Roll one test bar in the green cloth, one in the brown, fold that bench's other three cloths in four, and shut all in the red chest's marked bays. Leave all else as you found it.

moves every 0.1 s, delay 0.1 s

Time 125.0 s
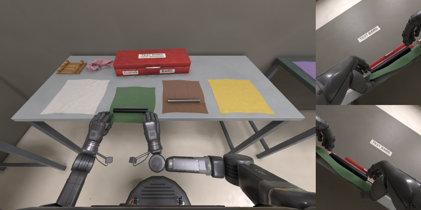C550 R484632334481546587490411545046t515510624i521570625m504571625r488572622l472574609e574621273 L437632334518545587491589456034t515477624i521429625m504428625r487428622l473428609e419625206 E500549

Rt500503500i500498500r500494500l500495500 L501499500499500500500t500497500i500505500m500505500r500505500
R501500501499500500500t501516499i500493499m500497499r500494500l500493500 Lt500497500i500502500m500501500r500506500l500503500
Rt500504500i500498500m500498500r500498500l500498500 Lt501486497i500507498m500503499r500505500l500504500
Rt500505500m500498500 Lt500499500i500501500m500502500r500501500l500499500
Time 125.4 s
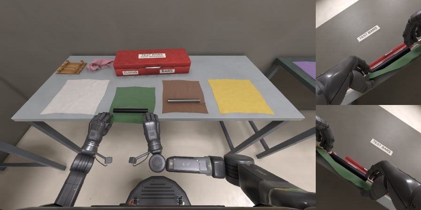C550 R484632333481547586490412546033t516518624i521564625m504567625r488565622l472567609e574621273 L437632333518547587491589454024t515472624i521434625m504433625r487435622l472433609e418625205 E500549

Rt499505500 Lt500497499i500503500r500502500l500502500
Lt499505502i500497501r500498500l500498500
R500500500t500506500 Lt500503501
Rt500506500
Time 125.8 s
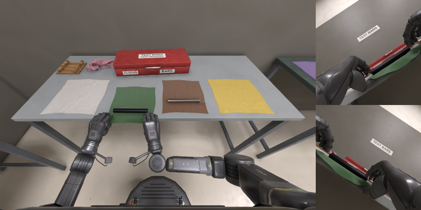C550 R484632333481547586490412546027t515523624i521565625m504566625r488566622l472568609e574621273 L437632333518547587491589454020t515470624i521436625m504435625r487435622l472433609e418625205 E500549

Rt501515497i500492498m500496499r500494500l500494500 Lt500501500
Rt500502500i499500500m500500501r499500500l501500500
Ri500502500m500501500r500501500
Ri500504501
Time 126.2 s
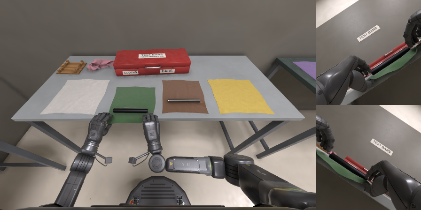C550 R484632333481547586490412546017t515532623i521563625m504564625r487564622l472566609e574621273 L437632333518547587491589454022t515471624i521434625m504435625r487434622l472432609e418625205 E500549

Rl500501500
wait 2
R501498501t500502500i500499500r500496500l500496500 L501499501t500498500i500501500r500505500l500505500
R501497502t501507499i500497499m500499500r500495500l500494500 L500497501t500492498i500504499m500502499r500506500l500506500
R501497503t500502500i500498500r500498500l500498500 L500496501499499500500t500496500i500505500m500505500r500504500l500504500
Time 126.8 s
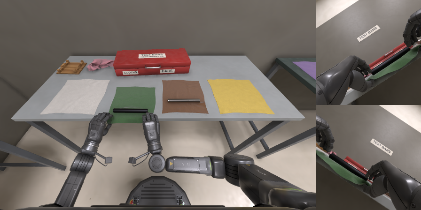C550 R484632333481547586490412546021t515529624i521565625m504565625r488563622l473566609e574621273 L437632333518547587491589454021t515470624i521435625m504435625r487437622l472435609e418625205 E500549

R501497503t500504500i500496500m500496500r500496500l500496500 L500497502t500496499i500502500m500501500r500502500l500502500
R502498502m500496500l500496500 Lt500502501m500500501r500502500l500502500
Rt500504500i500495500m500496500 Lt500498500i500504500m500504500r500503500l500502500
R501499501m500496500 Lt500498501r500502500
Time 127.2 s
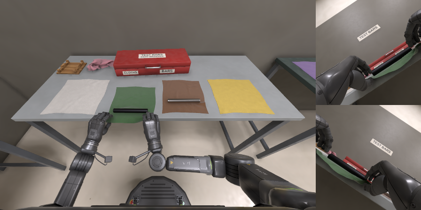C550 R484631334481547586490412546013t515534624i521560625m504561625r488559622l472560609e574621273 L437631334517547586491588454014t515467624i521438625m504437625r487441622l472439609e418625205 E500549

Rt500504499i500498499m500499500r500497500l500498500 Lt500496500i500505500m500505500r500504500l500504500
Rt501511497i500495498m500498499r500496500l500497500 Lt500496500i500505500m500505500r500505500l500505500
Rt500503500i500496500m500496500r500495500l500495500 L500499501t500495500i500505500m500505500r500505500l500505500
R501500501i500499501r500494500l500494500 Li500505500m500505500r500506500l501505500
